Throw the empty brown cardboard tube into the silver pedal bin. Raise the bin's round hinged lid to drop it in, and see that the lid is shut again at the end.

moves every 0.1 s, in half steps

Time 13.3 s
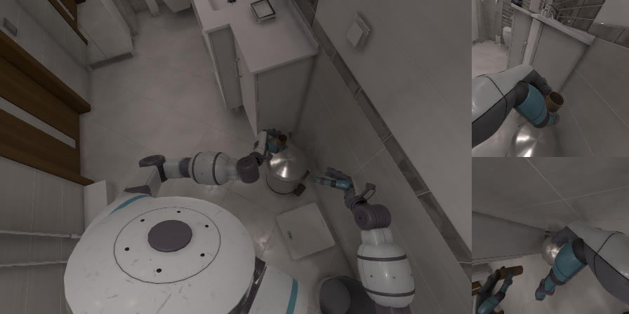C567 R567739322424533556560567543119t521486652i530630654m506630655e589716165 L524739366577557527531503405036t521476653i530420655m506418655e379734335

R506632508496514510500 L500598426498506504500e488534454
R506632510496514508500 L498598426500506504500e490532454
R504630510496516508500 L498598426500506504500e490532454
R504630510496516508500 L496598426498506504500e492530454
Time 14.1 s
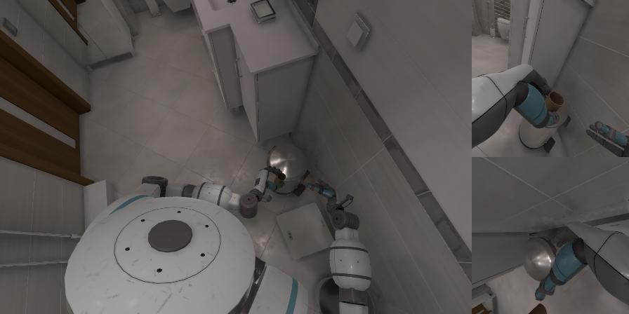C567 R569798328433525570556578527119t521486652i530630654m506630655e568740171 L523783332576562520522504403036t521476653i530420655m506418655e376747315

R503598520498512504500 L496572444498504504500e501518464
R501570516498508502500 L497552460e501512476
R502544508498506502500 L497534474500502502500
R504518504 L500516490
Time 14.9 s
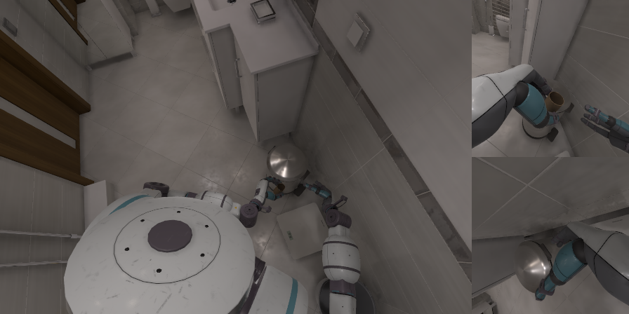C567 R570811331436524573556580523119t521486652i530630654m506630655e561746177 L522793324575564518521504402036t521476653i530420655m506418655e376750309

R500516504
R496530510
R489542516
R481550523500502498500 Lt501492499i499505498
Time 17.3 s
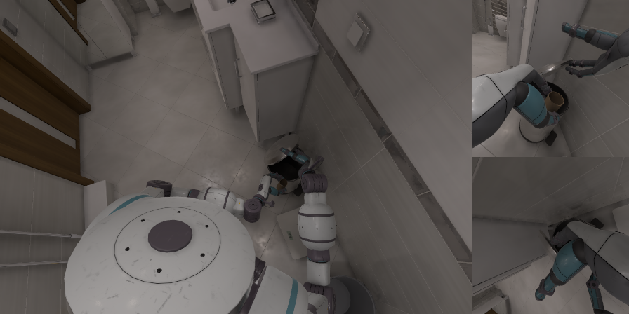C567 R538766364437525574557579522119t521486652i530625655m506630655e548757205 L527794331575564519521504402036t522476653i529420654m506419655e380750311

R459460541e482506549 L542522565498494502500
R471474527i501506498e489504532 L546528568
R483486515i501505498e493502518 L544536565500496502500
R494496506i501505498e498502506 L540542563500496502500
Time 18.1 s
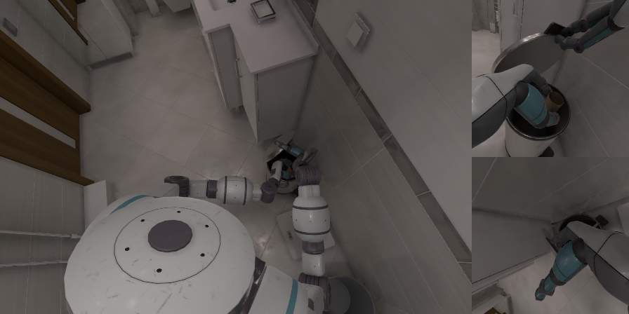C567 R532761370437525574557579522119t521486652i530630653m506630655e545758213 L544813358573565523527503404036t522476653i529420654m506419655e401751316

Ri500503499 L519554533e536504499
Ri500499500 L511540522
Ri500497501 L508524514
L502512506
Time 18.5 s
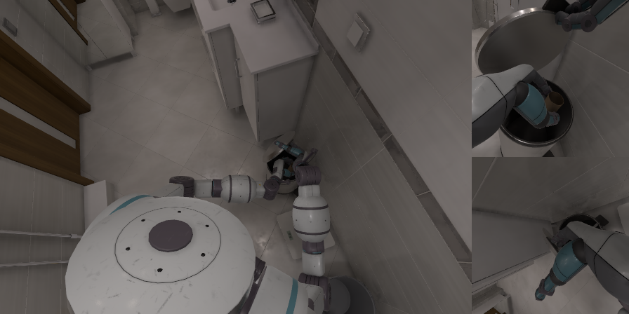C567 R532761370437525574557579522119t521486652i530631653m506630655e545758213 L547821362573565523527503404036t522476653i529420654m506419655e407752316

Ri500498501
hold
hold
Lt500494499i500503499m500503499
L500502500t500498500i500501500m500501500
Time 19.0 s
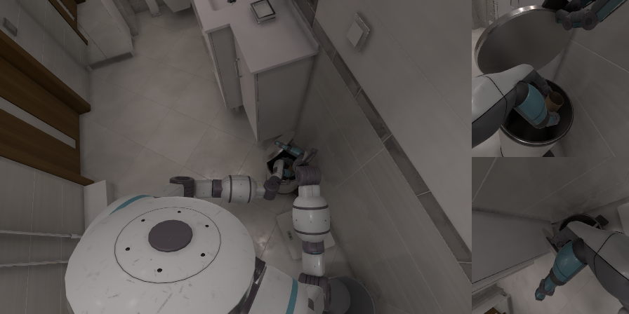C567 R532761370437525574557579522119t521486652i530630653m506630655e545758213 L547821362573565523527503404036t522476653i529420654m506419655e407752315

Ri500498500 L500504502t500501500i500499500m500499500
L500504500
L500504500t500501500i500499500m500499500
Ri500499501 L498504498t500501500i500499500m500499500
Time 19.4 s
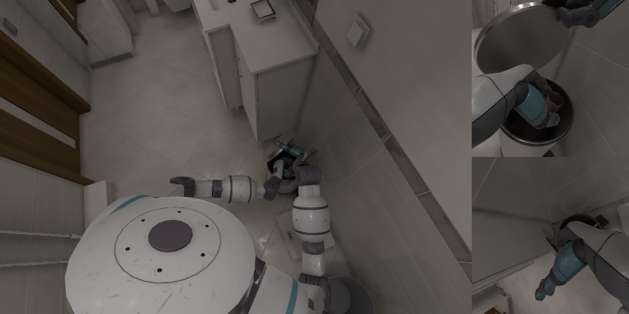C567 R532761370437525574557579522119t521486652i530628653m506630655e545758213 L547822362573565523527503404040t522478654i529418654m506417655e407752315

Ri499498501 L496496494t500503500i500497500m500497500
Ri499499500 L493484484t500506500i500491500m500492500
Ri500501499 L485466469t500507500i500487501m500487500e472498501
L477450455t500509500i500485501m500486500e460496499
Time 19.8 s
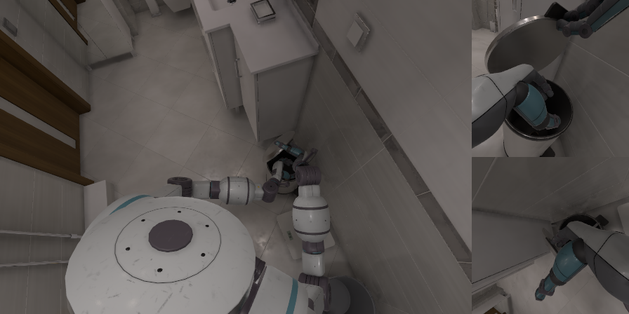C567 R532761370437525574557579522119t521486652i529628653m506630655e545758213 L544817357572565523527503404056t521484654i529408655m506407655e404752315

L470440443t500509500i501486500m500487500e452498494
Ri500501500 L466438433t500510500i501488500m500488500e450500488
R504504496 L462440427t500511500i500488500m500488500e450502484
R510508490 L463444423t500511500i500489500m500488500e453504478
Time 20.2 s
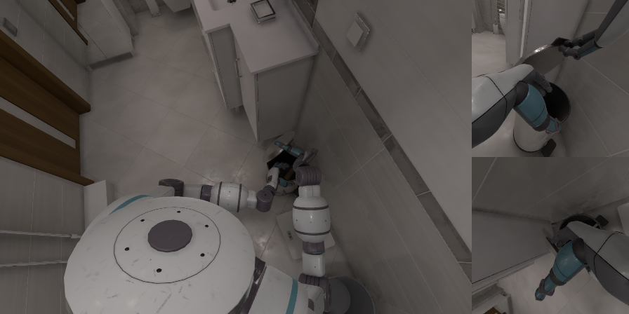C567 R533762369437525574557579522119t521486652i530630653m506630655e545758212 L536804343572565523527503404084t521496654i530391655m506391655e394752313

R523520479 L461450419t500511500i500489500m500489500e455504475
R535532469 L461454417t500511499i500489499m500489499e459504473
R545546457 L461460419t500511499i500489500m500489500e461506473
R552558452 L463466423t500509498m500489499e465506471
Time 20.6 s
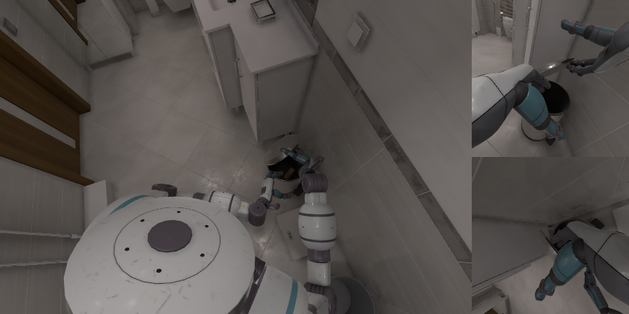C567 R540769362437525574557579522119t521486652i530630653m506630655e549757205 L528794326572565523527503404113t521510653i530376655m506377655e385753307

R550568450 L470474437i500495500m500491500e473504475
R548570454 L477482455i500495499e481502483
R543580457 L487492476
R539584461 L496496490m500499500
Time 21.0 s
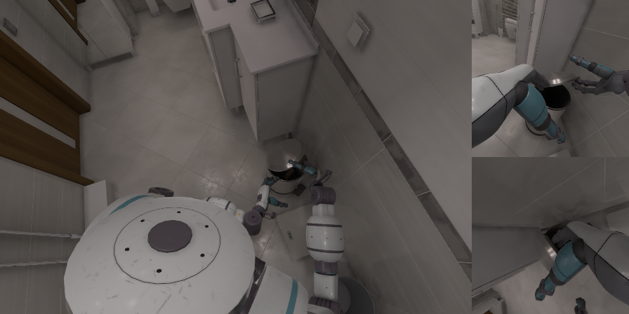C567 R550785352437524574557579522119t521486652i530630653m506630655e552754193 L523791318572565523527503404119t521514652i530372654m506370655e380754303

R535586467500502500500
R529590471
R523588477
R519586481e504498496
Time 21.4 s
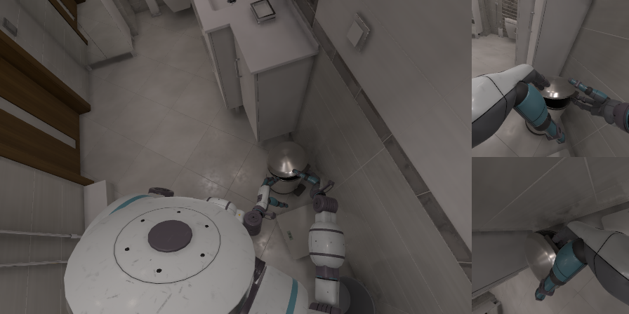C567 R556803346437524574557579522119t521486652i529630653m506630655e552754188 L524791318572565523527503404119t521514652i530372654m506370655e381754303

R514576486
R510568490i501499501
R506558494
R504550494
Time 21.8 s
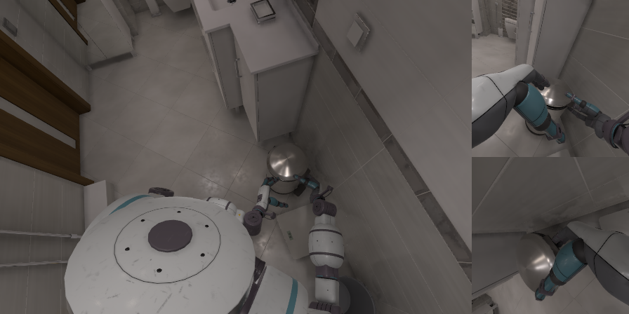C567 R558817344437524574557579522119t521486652i530630653m506630655e552754189 L524791318572565523527503404119t521514652i530372654m506370655e381754303

R508540490
R515530480
R525510463i500499500
R534488449
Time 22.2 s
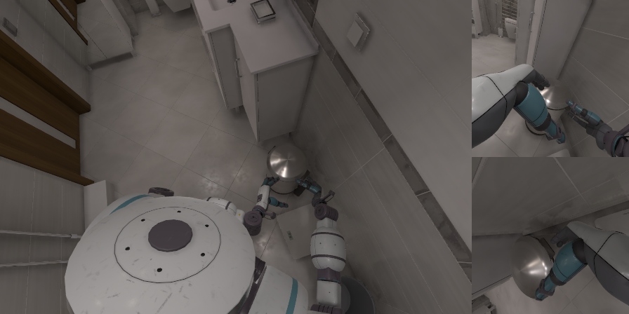C567 R562822339437524574557579522119t521486652i530628654m506630655e553753187 L524791318572565523527503404119t521514652i530372654m506370655e381754303

R536464441i500501500
R532446441
R524436449
R515438462
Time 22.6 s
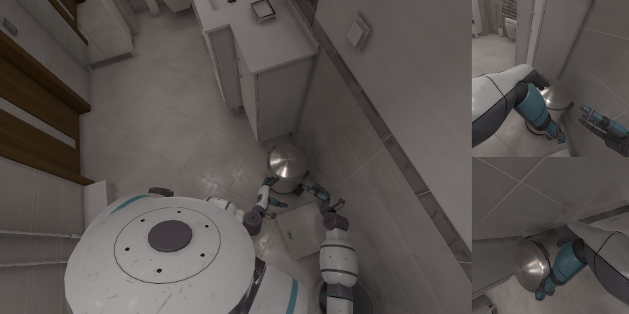C567 R568810327438525574557579522119t521486652i530630654m506630655e559747174 L524791318573565523527503404119t521514652i530372654m506370655e380754303

R507454476e521476469
R502470486
hold
R500496498
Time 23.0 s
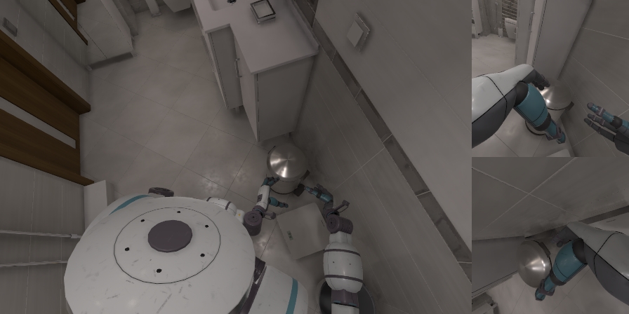C567 R569805325438524574557579522119t521486652i530630654m506630655e561743169 L524791318573565523527503404119t521514652i530372654m506370655e381754303

hold
hold
hold
hold
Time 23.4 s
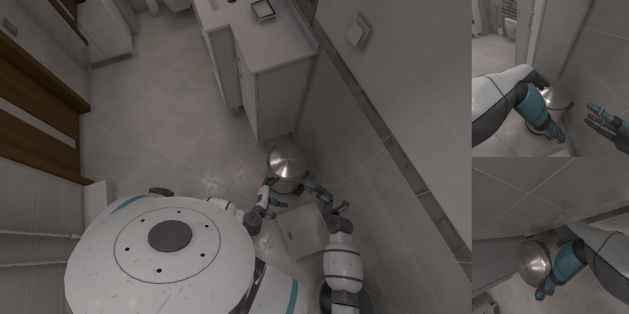C567 R569805325437524574557579522119t521486652i530630654m506630655e561743169 L524791318572565523527503404119t521514652i530372654m506370655e381754303

hold
hold
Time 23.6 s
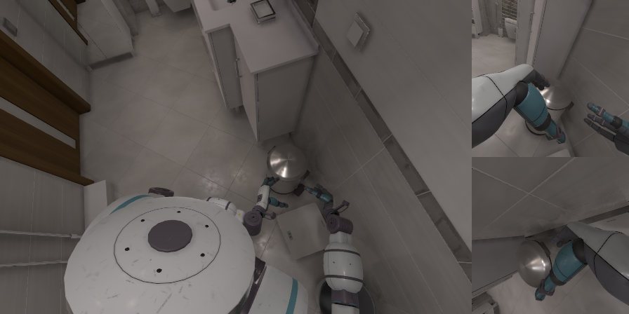C567 R569805325437524574557579522119t521486652i530630654m506630655e561743169 L524791318572565523527503404119t521514652i530372654m506370655e381754303

hold
hold
hold
hold
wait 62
done
